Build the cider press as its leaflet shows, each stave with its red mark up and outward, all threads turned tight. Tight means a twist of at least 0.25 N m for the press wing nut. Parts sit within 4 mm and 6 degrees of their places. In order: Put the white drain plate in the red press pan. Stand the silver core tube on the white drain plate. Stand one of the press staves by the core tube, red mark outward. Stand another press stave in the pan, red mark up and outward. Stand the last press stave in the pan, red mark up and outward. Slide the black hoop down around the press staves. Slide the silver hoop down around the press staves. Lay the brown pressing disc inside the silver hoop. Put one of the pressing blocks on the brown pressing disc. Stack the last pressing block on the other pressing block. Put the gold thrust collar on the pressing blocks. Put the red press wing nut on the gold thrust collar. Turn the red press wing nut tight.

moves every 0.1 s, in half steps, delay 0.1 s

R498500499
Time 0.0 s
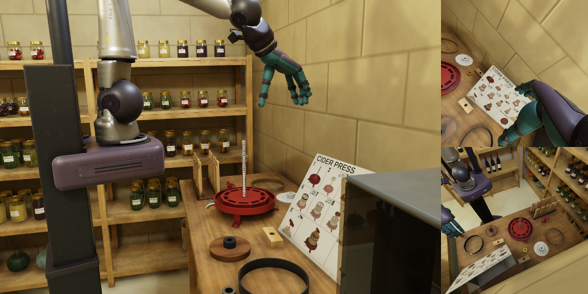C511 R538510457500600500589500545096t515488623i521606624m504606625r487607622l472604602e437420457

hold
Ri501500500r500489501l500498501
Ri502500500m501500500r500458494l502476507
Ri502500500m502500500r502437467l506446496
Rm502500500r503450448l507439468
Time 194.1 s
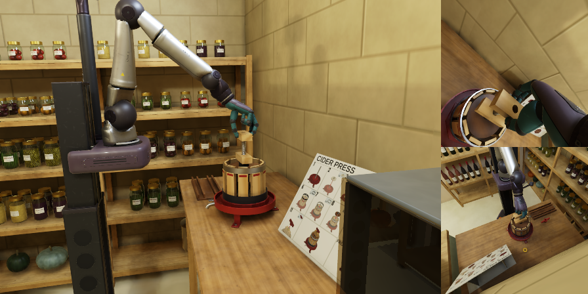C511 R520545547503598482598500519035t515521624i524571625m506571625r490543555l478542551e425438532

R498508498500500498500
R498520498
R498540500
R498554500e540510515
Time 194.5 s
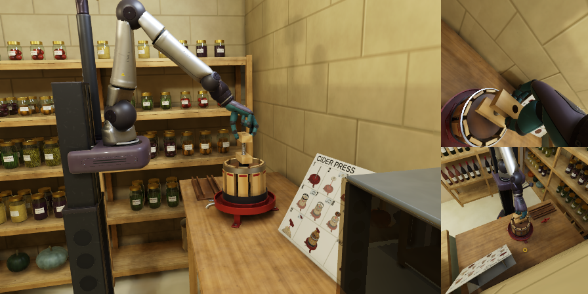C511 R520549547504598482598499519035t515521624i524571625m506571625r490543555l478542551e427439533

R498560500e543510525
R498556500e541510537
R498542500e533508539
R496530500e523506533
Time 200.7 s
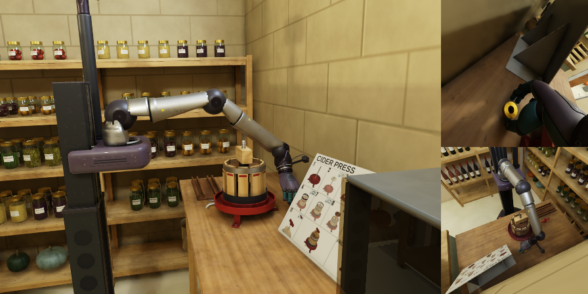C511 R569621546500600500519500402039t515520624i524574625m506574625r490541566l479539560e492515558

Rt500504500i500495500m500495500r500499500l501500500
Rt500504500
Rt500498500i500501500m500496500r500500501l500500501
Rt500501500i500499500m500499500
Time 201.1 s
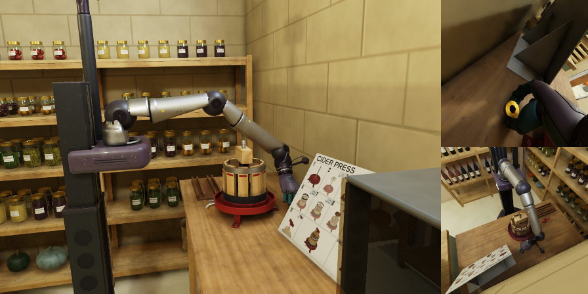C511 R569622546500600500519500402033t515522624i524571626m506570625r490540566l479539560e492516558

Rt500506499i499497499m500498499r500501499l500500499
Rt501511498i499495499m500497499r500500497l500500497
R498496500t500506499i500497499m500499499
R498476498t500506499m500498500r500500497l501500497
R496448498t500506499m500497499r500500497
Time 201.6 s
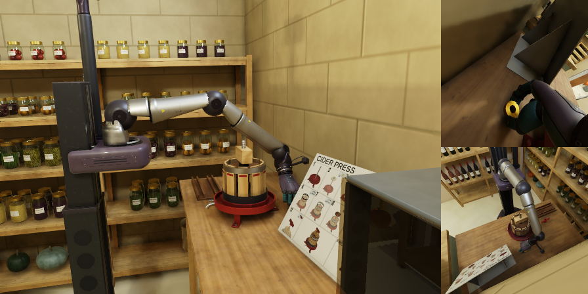C511 R569621546500600500519500402031t515524624i524570625m506570625r490540563l479539557e492515558

R492410498t500508499i499496500m500496499r500500497l501501498
R482386499r500500497l500500498
R472368499500496500500t500509498i499495499m500495498r500500497l500500498e470380491
R462364499500494500500t501510498i499494499l500500498e460374489
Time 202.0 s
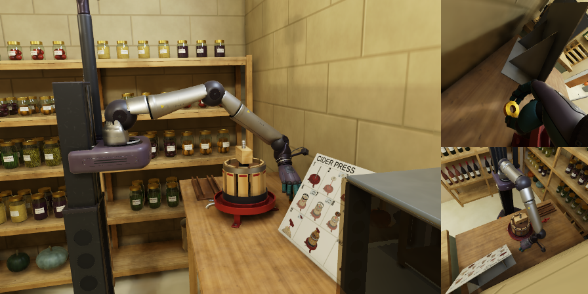C511 R567606546500600500519500402031t515524624i524570626m506570625r490540560l479540554e488499558

R450364499500492500500r500501498l500501498e448370489
R442368500500490500500t501511498m500495499e438374488
R434372500500484502500r500501498l500501499
R428374500500480502500r499501499l500501499
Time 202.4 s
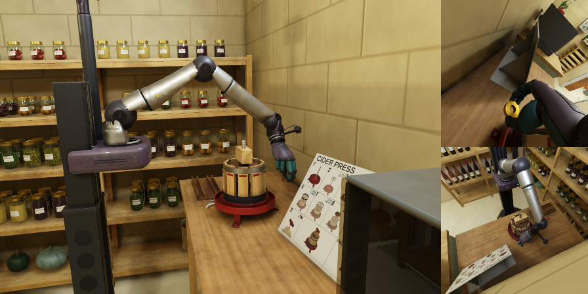C511 R559583546501600500524500403030t515524624i524569626m506570625r490541558l479541552e478475556

R420378500500474502500
R414382502500468500500
R408388501500460500500r500502499
R404392501500452500500
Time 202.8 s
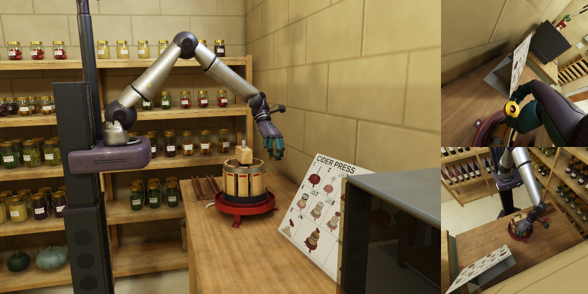C511 R543560547501600500543500410030t515525624i524569626m506570625r490542556l478541551e459455552

R400400499500444502500
R400412499500440502500
R406440499500438502500
R420472500500442500500
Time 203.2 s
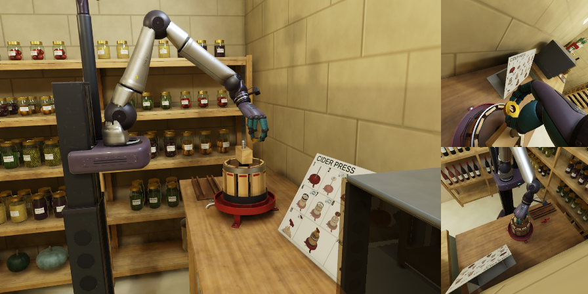C511 R528545547500600500568500427030t515525624i524569626m506570625r490543556l478541551e435441545

R448502501500460500500
R474520499
R492518500
R498510498
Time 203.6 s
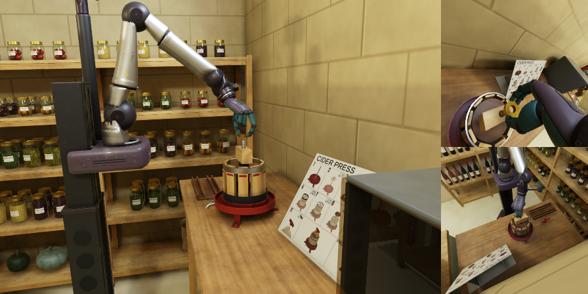C511 R520546547500600500583500444030t515525624i524569626m506570625r490543556l478541551e428439543

hold
hold
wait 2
R498510500
R498520500
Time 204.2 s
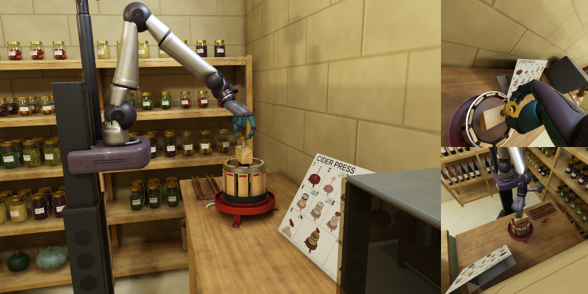C511 R520546547500600500583500444030t515525624i524569626m506570625r490543556l478541551e428439543

R498534500
R498542498e532508503
R496540498
R496530498
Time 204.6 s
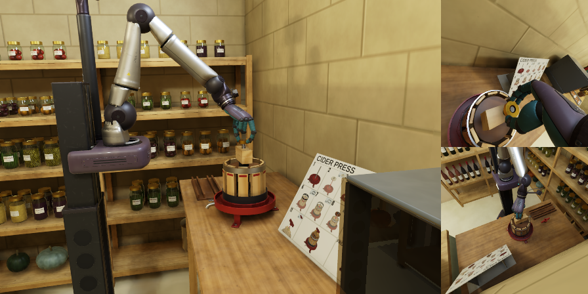C511 R520553547500600500583500444030t515525624i524569626m506570625r490543556l478541551e433440544

R498516498500500498500
hold
hold
hold
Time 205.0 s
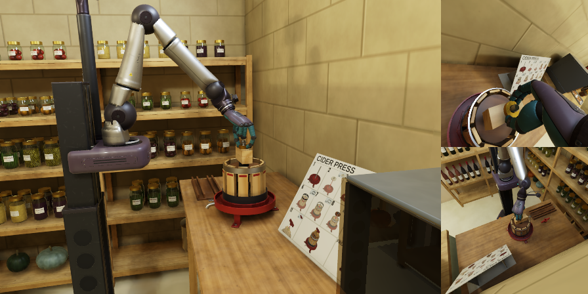C511 R520555547501600500583499444030t515524624i524569626m506570625r490543556l478541551e435441545

Rt500508498i500496499m500496499
Rt500503500i500499500m500499500
Rt500499500i500501500m500501500
Rt500497500i500504500m500503500
Rt500495500i500505500m500505500
Rt500490500i500509500m500509500r500498503l500499502
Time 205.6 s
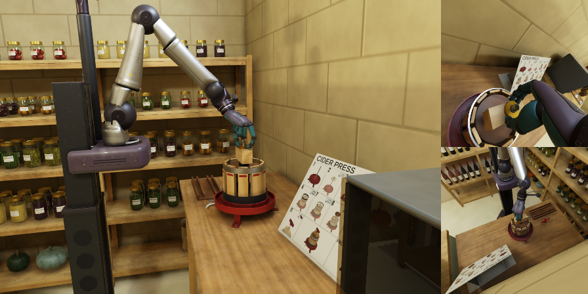C511 R520555547501600500583499444035t515522624i524573626m506573625r490543556l478541551e435441545

Rt500490500i500506500m500506500r500497504l500498505
Rt500491500r500499505l500499504
Rt500496500r500499503
Rt500501500r500500502l501500502
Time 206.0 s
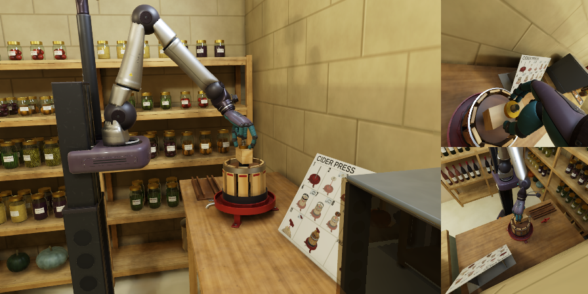C511 R520556547501600500583499444051t515512624i524579626m506578625r490540561l478540556e435441545

R498496500t500503500r500500502
R500478506r500500502
R505462518500498500500i500499500r500500504l500499503
R517476552500494500500t500501500m500499500r500500502l500500502
R528510587500488500500r500500502
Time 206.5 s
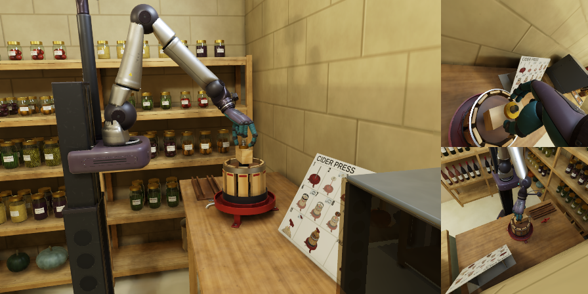C511 R520552549501600500583499444049t515515624i524578626m506579625r490540565l478539559e433440544

R529546611500484500500l500500501
R525566617500480500500
R513578614500474500500
R503582612500470500500e564542554
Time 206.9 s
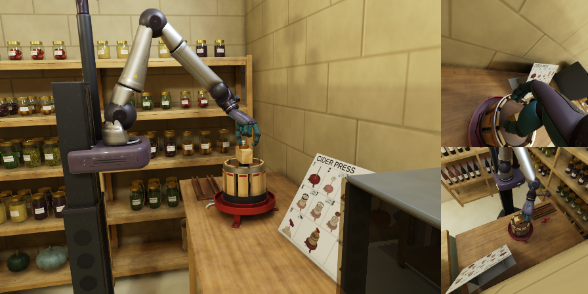C511 R525559568500600500588500453048t515515624i524578626m506578625r490540566l478539560e445446552

R491586608500466500500e558544556
R485588604502462500500l501500500
R475592601502458500500
R469594599502456500500
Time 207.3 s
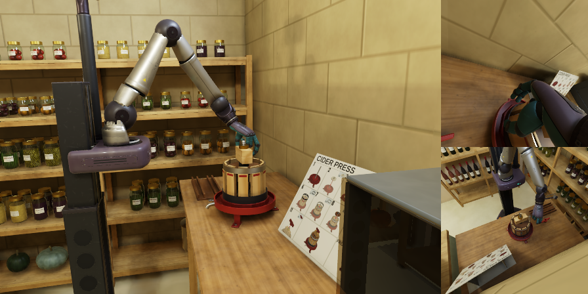C511 R524577589500600500597500476048t515515624i524578626m506578625r490540566l479539560e454454563

R461594595502454498500
R453594591502452498500e534558561
R448596587502448500500e543562543
R444596580500448500500
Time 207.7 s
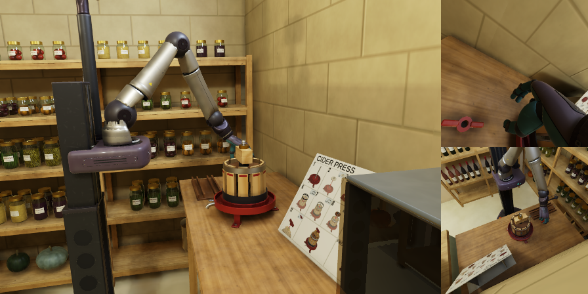C511 R518592604500600500600500500048t515515624i524578626m506578625r490540566l479539560e460463574

R448594569500452500500
R456586557502462500500
R471568533502476500500
R486548516
